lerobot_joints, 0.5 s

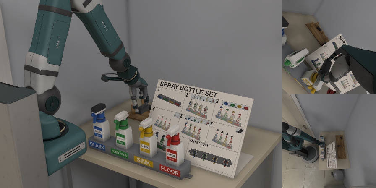R joints 7 14 136 -5 -16, 492 -50 229, -2 -17 -99, 99 10 -4, 38, tips 15 10 124, 15 81 125, 6 45 63. Torso joints 743. Base. Camera -714 -945 889, 74 55 -38, 58 -81 -4
{"j1.pos": 7.2, "j2.pos": 13.7, "j3.pos": 135.8, "j4.pos": -5.2, "j5.pos": -16.4, "grip.pos": 40, "thumb_x.pos": 14.8, "thumb_y.pos": 9.6, "thumb_z.pos": 124.3, "index_x.pos": 15.0, "index_y.pos": 80.8, "index_z.pos": 125.2, "middle_x.pos": 6.2, "middle_y.pos": 44.8, "middle_z.pos": 62.9, "t1.pos": 743.5, "forward.pos": 0.0, "left.pos": 0.0, "turn_left.pos": 0.0}

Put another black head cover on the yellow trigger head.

{"j1.pos": 12.2, "j2.pos": 11.3, "j3.pos": 141.0, "j4.pos": -10.5, "j5.pos": -15.7, "grip.pos": 24, "thumb_x.pos": 16.1, "thumb_y.pos": 28.6, "thumb_z.pos": 122.4, "index_x.pos": 16.4, "index_y.pos": 61.2, "index_z.pos": 122.3, "middle_x.pos": 6.2, "middle_y.pos": 44.8, "middle_z.pos": 62.8, "t1.pos": 743.5, "forward.pos": 0.0, "left.pos": 0.0, "turn_left.pos": 0.0}
